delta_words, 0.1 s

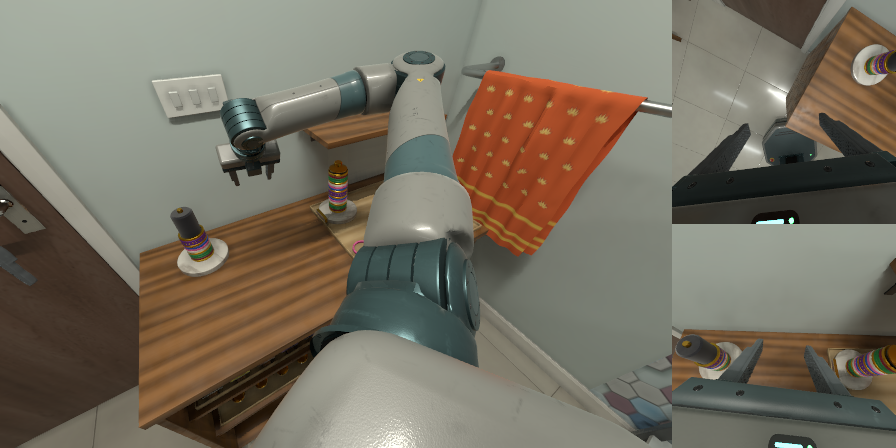R -233 355 602, -27 77 58, 91 1 41, 77. L -491 298 156, 0 100 0, 40 0 92, 128. Base. Head -66 41. Camera 604, 0 66 75, 100 0 0

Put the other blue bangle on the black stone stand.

R right 61 down 10 away 25 cw 7 tipright 1 L right 0 B500500500
